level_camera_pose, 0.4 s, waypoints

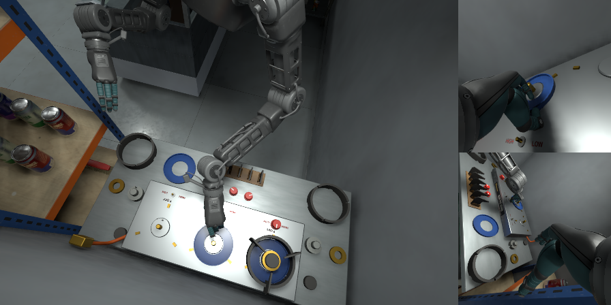R -370 623 478, -28 91 -30, 44 -15 -88, 96, tips 15 -12 123, 21 106 124, 4 106 125, -13 107 122. L -25 829 96, 2 97 -23, -14 23 96, 11, tips 18 -27 106, 18 -65 107, 6 -43 71, -10 -41 63. Base. Camera 917, 4 91 41, 100 -4 0
R407656369472591470544485412096t500500500i500500500m500500500r500500500 L494707274502597477486523596011t500500500i500500500m500500500r500500500 B500500500

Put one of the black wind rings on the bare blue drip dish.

L494696274502597477486523596008t500497500i500501500m500499503r500501503
